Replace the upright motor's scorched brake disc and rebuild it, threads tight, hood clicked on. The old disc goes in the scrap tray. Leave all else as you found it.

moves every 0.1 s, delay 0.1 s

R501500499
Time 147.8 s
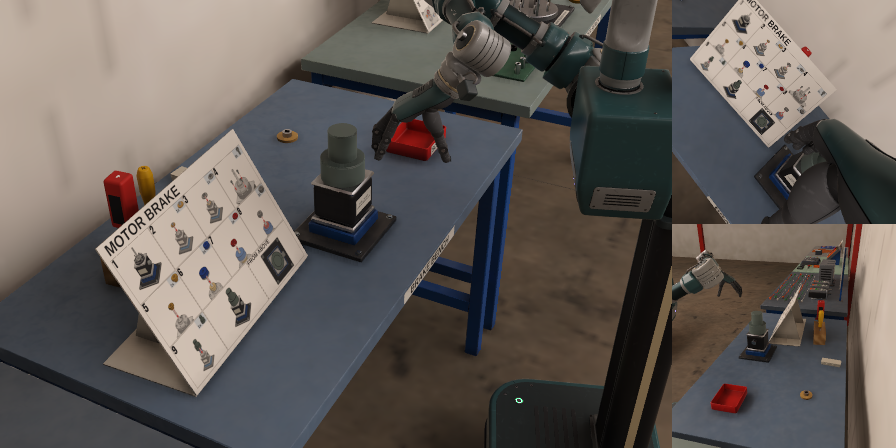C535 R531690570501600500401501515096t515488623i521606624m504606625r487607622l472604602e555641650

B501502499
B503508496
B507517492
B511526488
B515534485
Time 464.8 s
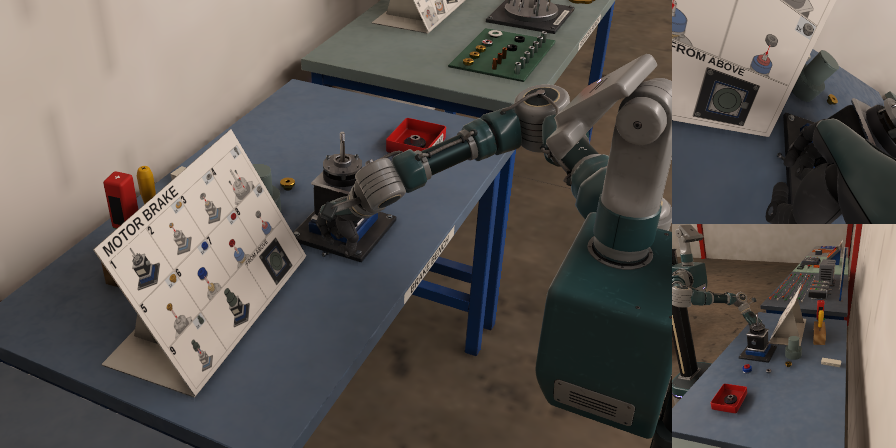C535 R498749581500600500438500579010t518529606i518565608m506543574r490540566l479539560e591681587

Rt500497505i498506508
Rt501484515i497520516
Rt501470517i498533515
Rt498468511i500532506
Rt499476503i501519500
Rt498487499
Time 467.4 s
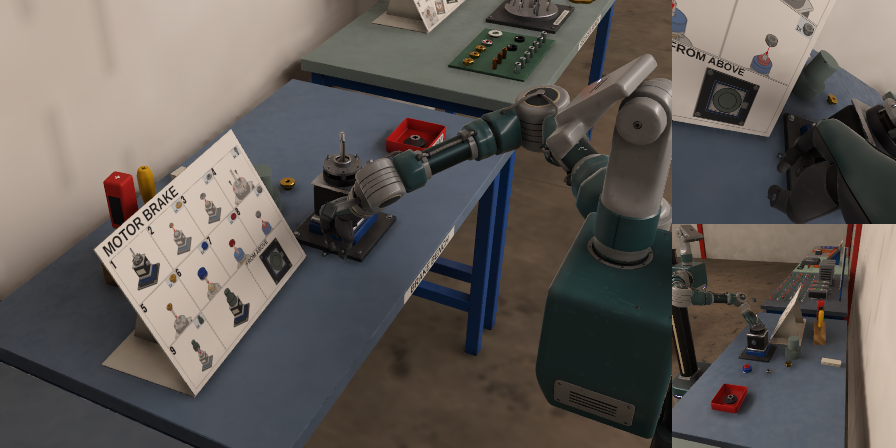C535 R498749581500600500438500579006t515532623i516561625m506544573r490540565l479539559e591681587

Rt500501500i500497500r500501500
Rt500501500i499500500r500501500
Rt500501500i500501500m500501500
Ri500501500r500500501
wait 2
R499500500502497498500
R496500502505495496500
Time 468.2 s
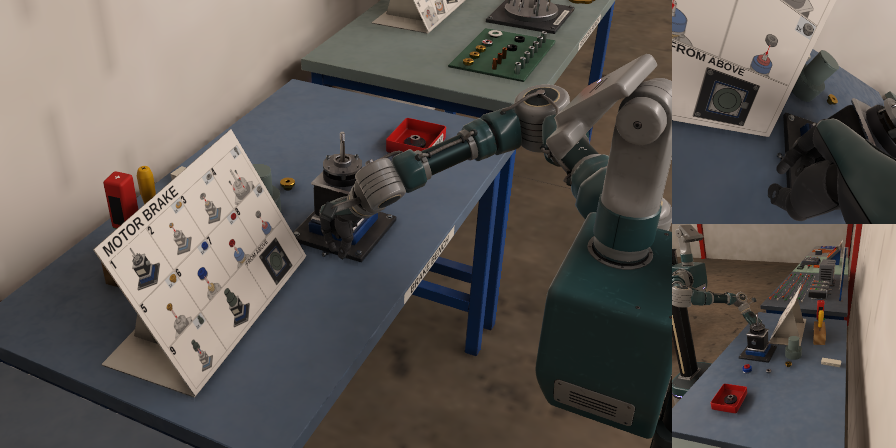C535 R498749581500600500438500579005t515532624i516561625m506544574r490540566l479539559e591681587

R493500505507493493500
R491500508509491491500
R490501508510489490500
R490501508511489491500
R491501509510490492500
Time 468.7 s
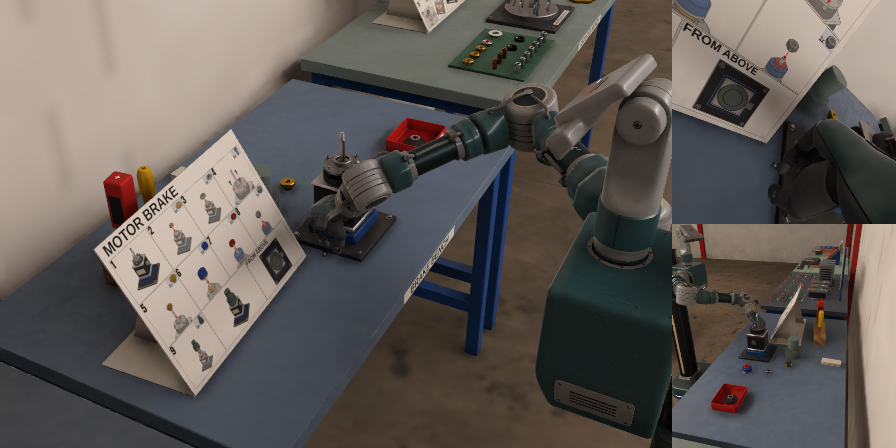C535 R494750585512598513428499569005t515532624i516561625m506544574r490540566l479539559e585680585

R493503509508492493500
R495505507505494495500
R497505505503497497500
R499506504502499499500
R499506503e497502499
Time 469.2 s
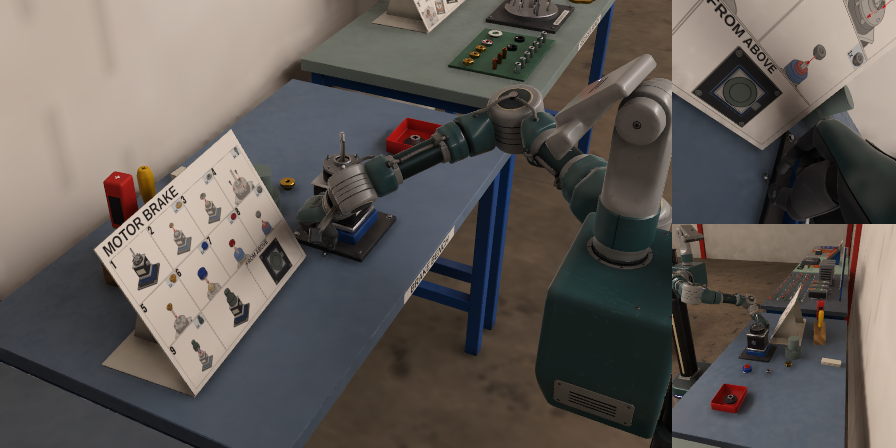C535 R491752590520594527419500559005t515532624i516561625m506544574r490540566l479539559e579680584

R499507504e497501499
R499505504
R500503502
R501501500
hold
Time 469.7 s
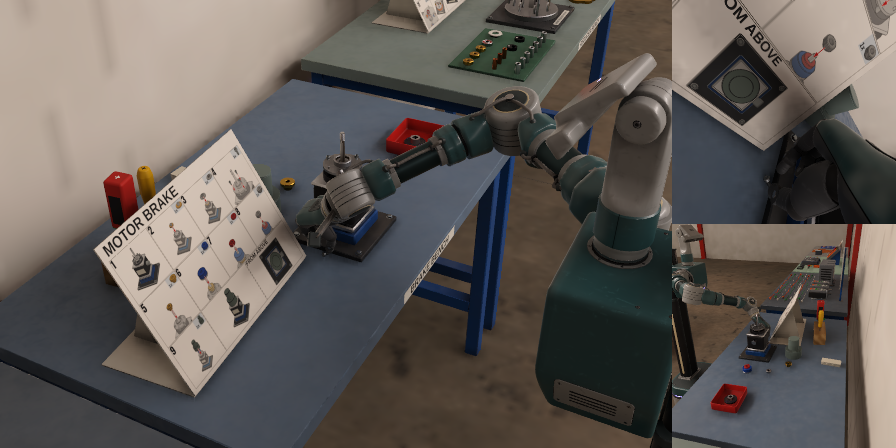C535 R491755593520594528419500559005t515532624i516561625m506544574r490540566l479539559e578680583

hold
hold
R501501499
R502503500
R502505500
R502504500
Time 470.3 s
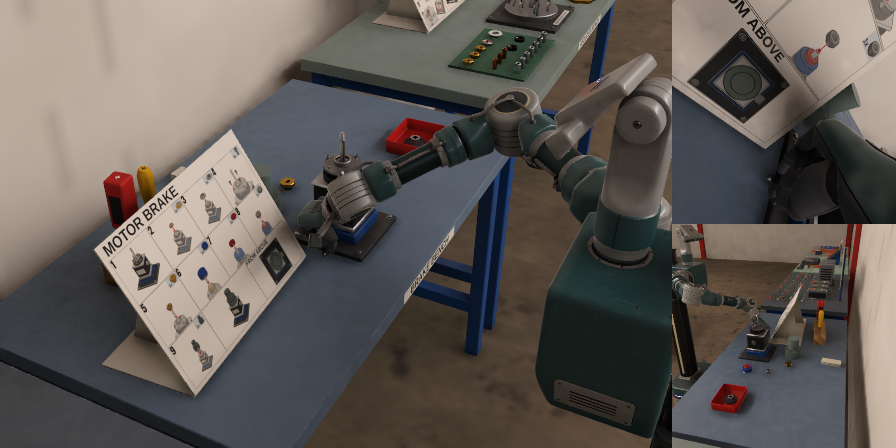C535 R491756593520594528419500559005t515532624i516561625m506544574r490540566l479539559e578681584

R501503500
R501503500
R500503499
R500502499
R500502499
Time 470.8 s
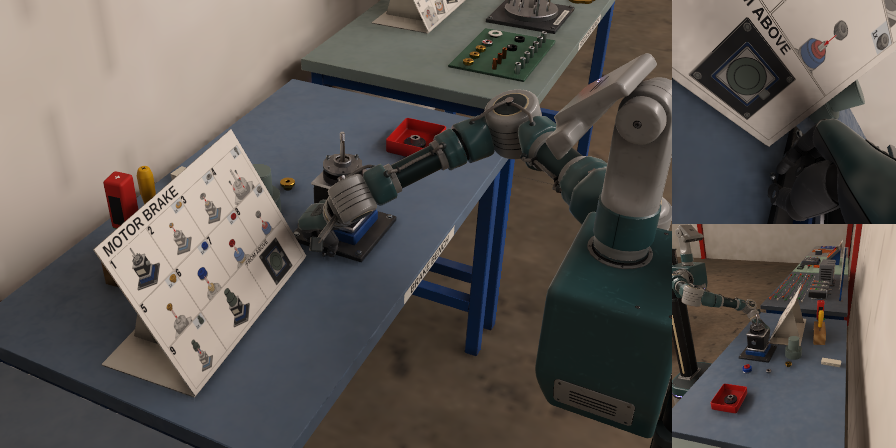C535 R491758593520594528419500559005t515532624i516561625m506544574r490540566l479539559e579682584

R501502499
R501502499
R501502499
R500499499
hold
hold
